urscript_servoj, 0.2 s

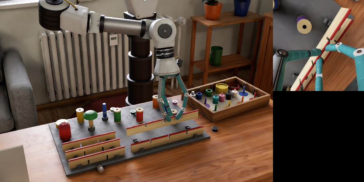R joints 71 53 -91 116 54 -77 76, 595 -232 912, 29 -4 -96, 95 -12 29, 12, tips 0 1 196, 15 11 200, -15 11 200. Torso joints 439. Base. Camera 1405 -830 1534, -77 44 -46, 50 87 -1
servoj([1.2448, 0.9179, -1.5910, 2.0333, 0.9512, -1.3372, 1.3281])
rq_move(237)
set_thumb([0.000, 0.001, 0.196])
set_index([0.015, 0.011, 0.200])
set_middle([-0.015, 0.011, 0.200])
set_torso([0.439])
set_base([0.000, 0.000, 0.0000])

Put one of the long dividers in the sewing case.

servoj([1.2878, 0.8545, -1.5760, 2.0743, 0.9862, -1.4178, 1.3908])
rq_move(232)
set_thumb([0.000, 0.021, 0.187])
set_index([0.007, -0.009, 0.194])
set_middle([-0.007, -0.009, 0.195])
